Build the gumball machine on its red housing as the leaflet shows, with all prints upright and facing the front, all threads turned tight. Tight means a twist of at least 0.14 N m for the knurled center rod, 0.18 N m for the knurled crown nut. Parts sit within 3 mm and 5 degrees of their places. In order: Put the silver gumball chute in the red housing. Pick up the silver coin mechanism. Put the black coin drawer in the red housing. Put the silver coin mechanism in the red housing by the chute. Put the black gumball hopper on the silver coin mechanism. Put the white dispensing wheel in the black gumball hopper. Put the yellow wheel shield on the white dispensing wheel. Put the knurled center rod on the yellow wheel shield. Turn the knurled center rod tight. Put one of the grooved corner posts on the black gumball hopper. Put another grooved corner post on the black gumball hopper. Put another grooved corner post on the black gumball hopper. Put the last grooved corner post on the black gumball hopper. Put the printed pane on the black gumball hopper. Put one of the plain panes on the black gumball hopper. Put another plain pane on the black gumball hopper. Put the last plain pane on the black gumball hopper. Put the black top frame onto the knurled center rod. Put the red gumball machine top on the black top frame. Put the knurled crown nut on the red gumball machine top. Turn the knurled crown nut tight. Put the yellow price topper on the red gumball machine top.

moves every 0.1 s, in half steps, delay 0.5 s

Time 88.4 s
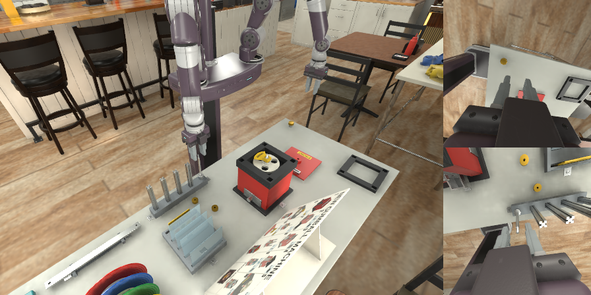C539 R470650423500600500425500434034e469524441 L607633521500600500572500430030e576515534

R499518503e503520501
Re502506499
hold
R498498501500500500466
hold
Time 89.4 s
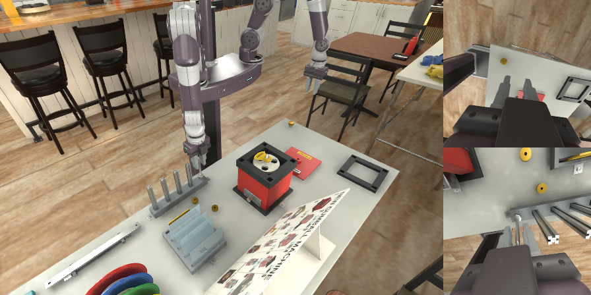C539 R470661423500600500425500434008e469536436 L607633521500600500572500430030e576514534

R501448502500498500500
R508432499500486500500
R521434499500472500500
R537454495500456500500
R548478491500444500500
R552492489500438500500
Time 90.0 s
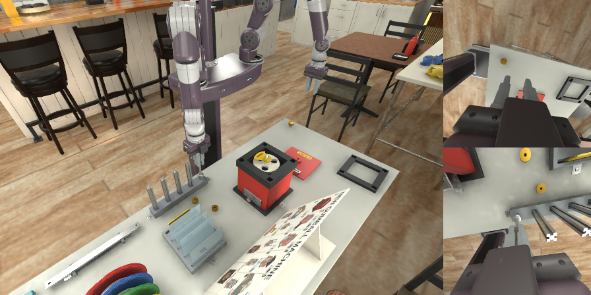C539 R470658423500600500425500434007e469534437 L606633520500600500572500430030e576514534

R549496488499438498500
R542496493499448498500
R531496497500460500500
R516496498500478500500
hold
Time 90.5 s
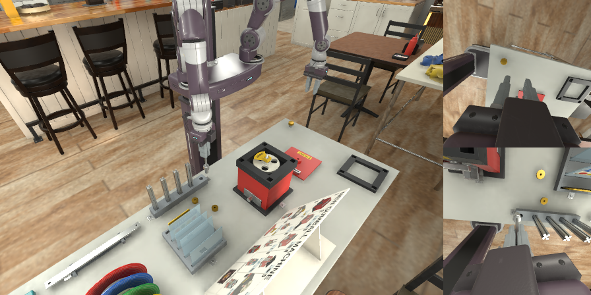C539 R480647421499600499457499410007e475524444 L607633521500600500572500430030e576514534

hold
hold
R499494503e499496503 L499494503e498496501
R499482503e499484503 L499482503e498484501
R499466503e498470505 L499466503e496470501
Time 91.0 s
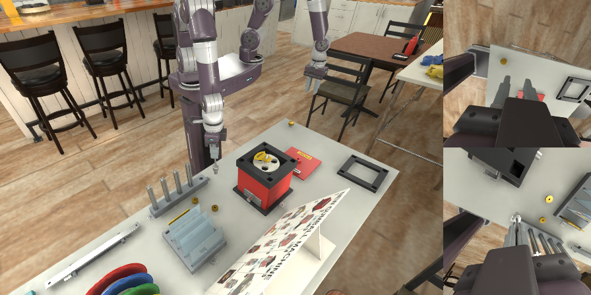C539 R487647420500600500485500401007e479524444 L607633521500600500572500430030e576514534

R500454500e498458507 L498456501e493462503
R498458501e500462504 L498460501e494466502
R498468501e498470501 L498468501e499470498
R498472501e499472498 L499472503e502472499
R501470502e500472500 L499470503e502470499
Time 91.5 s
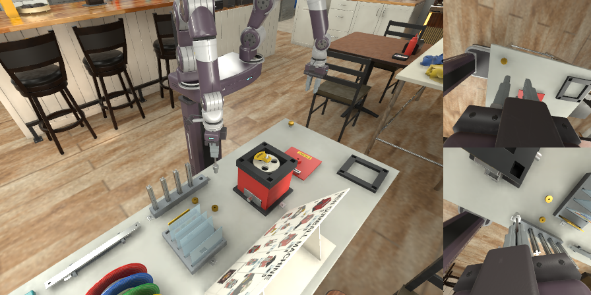C539 R487643420500600500485500401007e479521445 L607629521500600500572500430030e576511534

R499468503e500468500 L499468503e500470500
R499468503e500470500 L499470503e501470497
R498468501e500470500 L498470501e501470497
R498468501e500470500 L498468501e501470497
R499468503e499468498 L498468501e500470500
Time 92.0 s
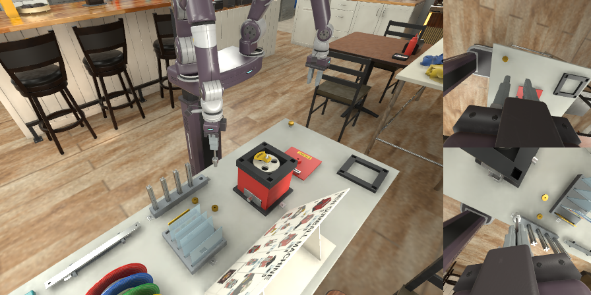C539 R487634419500600500485500401007e479513445 L607621521500600500572500430030e575503534

R499476503e502474493 L499478503e506476498
Re502486493 L499490503e507486495
hold
hold
hold
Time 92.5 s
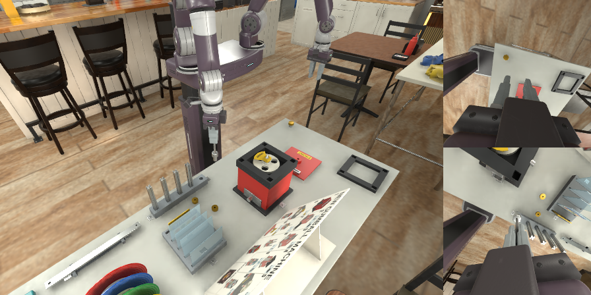C539 R487626419500600500485500401007e479505445 L606613521500600500572500430030e575495534

hold
R503472501500496500500
R508448499500488500500
R524442495500468500500
R540450494500450500500
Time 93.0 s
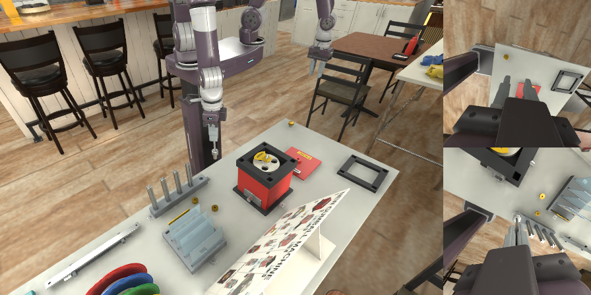C539 R487625420500600500485500401007e479503444 L607612521500600500572500430030e576493534

R550464490500438500500
R552474489502434499500
R553478489501434497500
R552478491499434498500
R552478491499434498500
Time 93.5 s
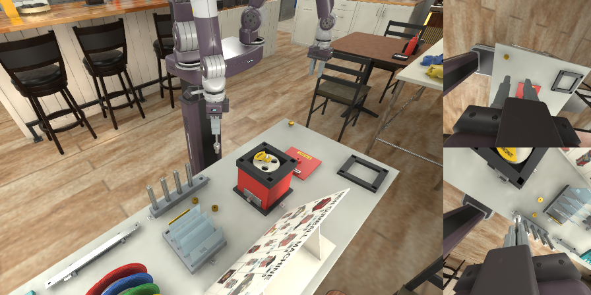C539 R490616419500600500501500400007e479498449 L606612521500600500572500430030e576493534

R552478491500434500500
R552478491500434500500
R552478491499434498500
R552478489501434497500
R552478489502434499500
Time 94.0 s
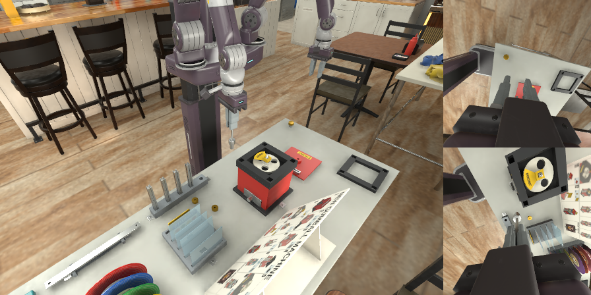C539 R504610416500600500557500418007e485496452 L607612521500600500572500430030e576493534

R552478489499434498500
R552478491499434498500
R550480492499434498500
R550482492499436498500
R542504493500446500500
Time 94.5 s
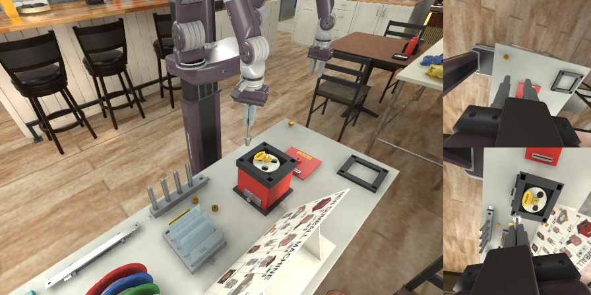C539 R518605413499600500594501465007e491496452 L607612521500600500572500430030e576493534

R530524495500460500500
R516540496499476498500
R504540499499490498500
R498524501
hold
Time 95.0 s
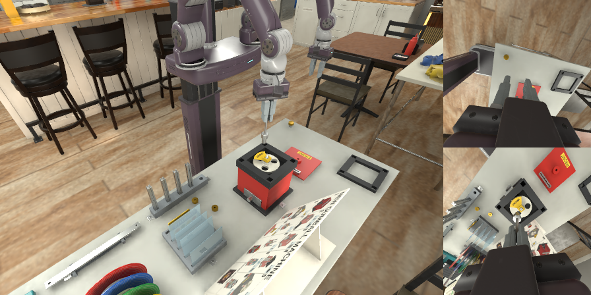C539 R533601410499600500596501527007e499499451 L607612521500600500572500430030e576493534

hold
R497498503
hold
R498498501
hold
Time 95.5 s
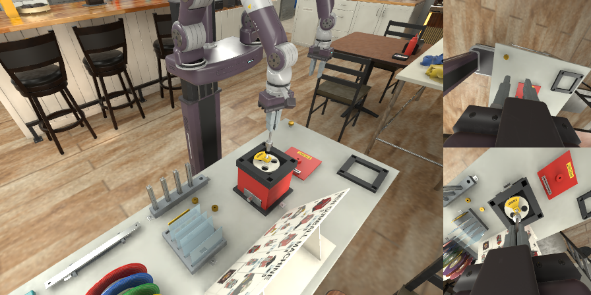C539 R535609410500600500593500538007e502504448 L607612521500600500572500430030e576493534

hold
hold
R498512501
R498526501
R496528501499500498500
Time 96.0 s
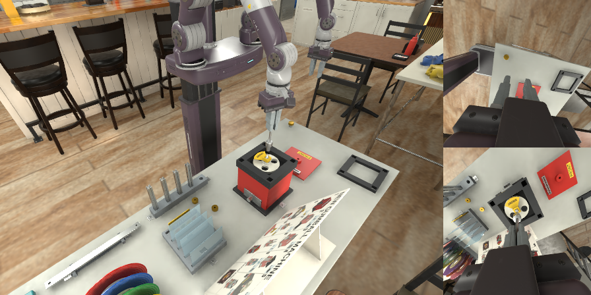C539 R535609410500600500593500537007e502504448 L607612521500600500572500430030e576493534

R496524501
R496522501
R498518501
R498510501
hold
hold
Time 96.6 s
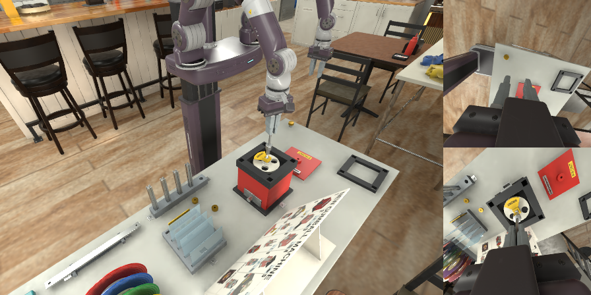C539 R535614410500600500593500537007e503507446 L607612521500600500572500430030e576493534

hold
R498504501500548500500
R496504501500596500500
R496504501500618500500
R496504501500620500500
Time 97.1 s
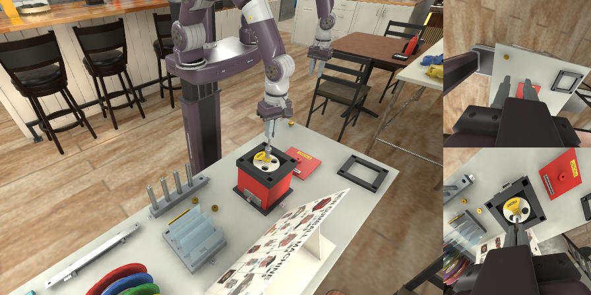C539 R535616409500600500593500537007e504508445 L606612521500600500572500430030e576493534

R496502501500620500500
R496502501500620500500
R499502503500620500500
R499502503500622500500
R499502503500622500500
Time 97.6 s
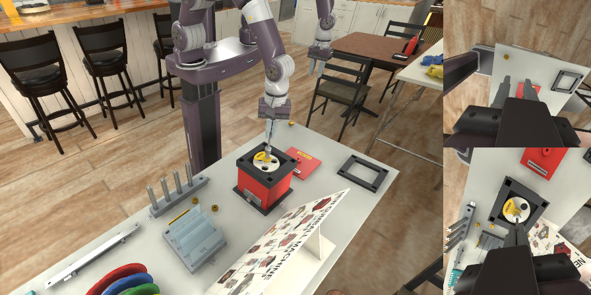C539 R535616409500600500593500464007e504508445 L607612521500600500572500430030e576493534

R499502503501620502500
R498502501501620502500
R498502501500620500500
R498502501500620500500
R498500501500620500500
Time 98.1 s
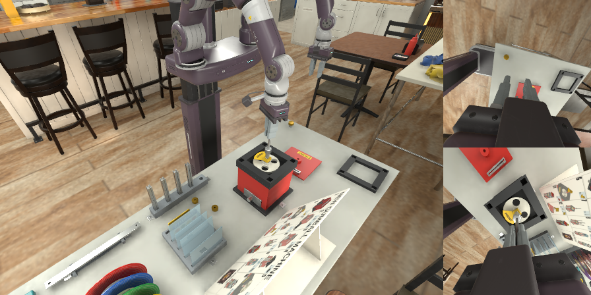C539 R535616410500600500512500401007e504508445 L606612521500600500572500430030e576493534

R498500501500620500500
R498500501500620500500
R498500501500620500500
R498500501500620500500
R498500501500620500500
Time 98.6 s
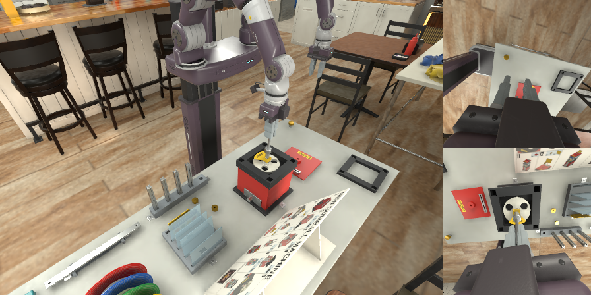C539 R535616410500600500418500442007e504508445 L607612521500600500572500430030e576493534

R498500501500620500500
R498500501500618500500
R498500501500618500500
R498500501500620500500
R498500501500620500500
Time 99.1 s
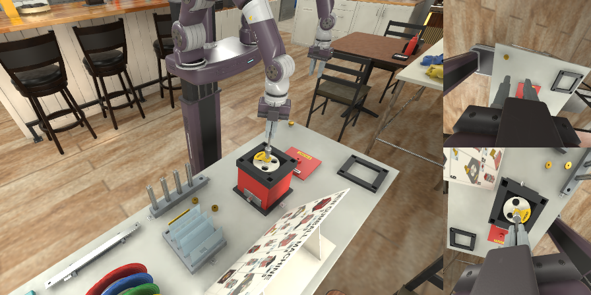C539 R535616410500600500406500535007e504508445 L607612521500600500572500430030e576493534

R498498501500618500500
R498498501500610500500
R498498501500572500500
R496498501500528500500
hold
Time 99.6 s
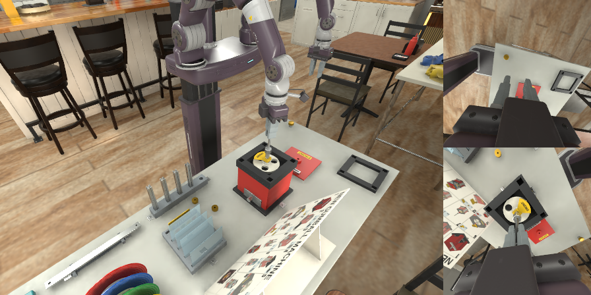C539 R535617410501600500498500600007e504508445 L607612521500600500572500430030e576493534

hold
R498500501500500500512
hold
hold
R498498501
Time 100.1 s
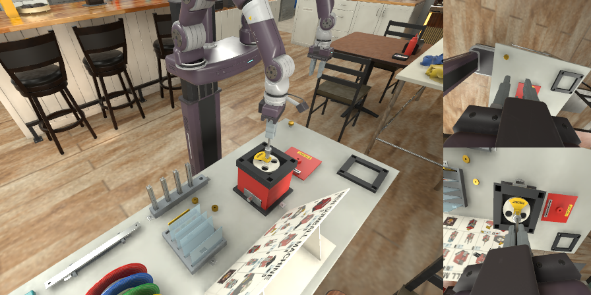C539 R535617410501600500548500587007e504508445 L607612521500600500572500430030e576493534

R498498501500474500500
R499498503500428500500
R499498503500394500500
R497498503500382500500
R496498501502380499500
R498498501502382499500
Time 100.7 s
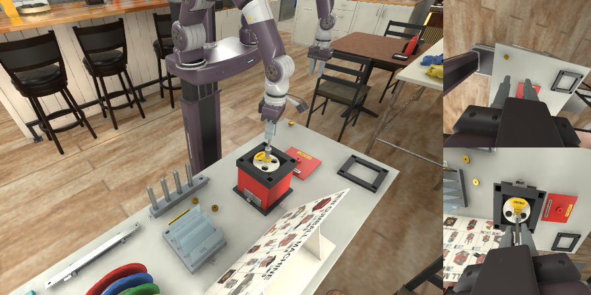C539 R535617410500600500547500588019e504508445 L607612521500600500572500430030e576493534

R498498501500382500500
R496498501500380500500
R496498501500380500500
R498498501502382499500
R498500501502382499500
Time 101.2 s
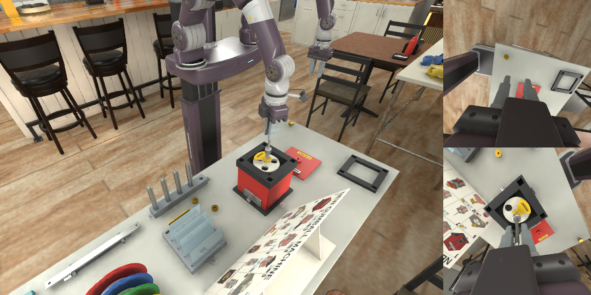C539 R535617410500600501455499589019e504508445 L607612521500600500572500430030e576493534

R498500501500382500500
R496498501500382500500
R496498501500382500500
R498498501500380500500
R498498501500380500500
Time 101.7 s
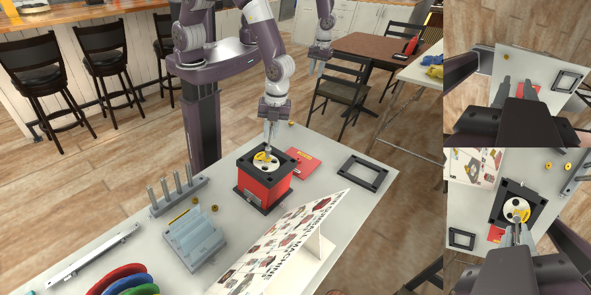C539 R535616410500600501400500502019e504508445 L607612521500600500572500430030e576493534

R498498501502382499500
R498498501502380499500
R498500501500382500500
R498500501499382498500
R498498501499382498500
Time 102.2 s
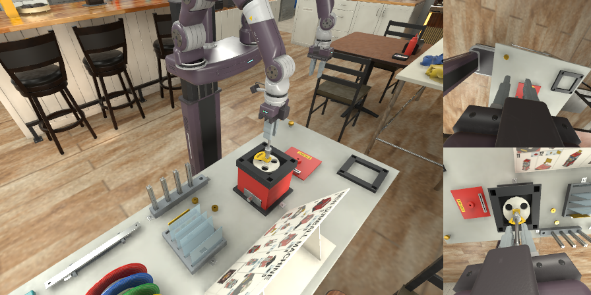C539 R535617410499600500442500419019e504508445 L607612521500600500572500430030e576493534

R498498501500380500500
R498498501500380500500
R498498501500382500500
R498498501499382498500
R500498500499382498500
